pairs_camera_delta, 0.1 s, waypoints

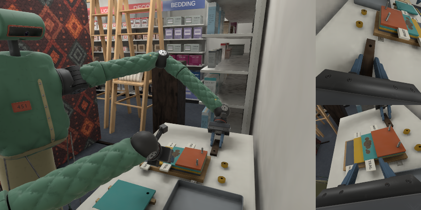R 22 206 796, 31 40 86, 92 11 -38, 60. L 299 204 1046, -31 81 -51, -92 -11 38, 32. Camera 530, -1 -95 -30

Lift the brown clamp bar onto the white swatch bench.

R: position x=+0 y=+0 z=+0 rotation rx=-0.5 ry=-0.3 rz=-0.1 | L: position x=+1 y=+0 z=+0 rotation rx=+0.2 ry=+0.0 rz=+0.1 grip=+14
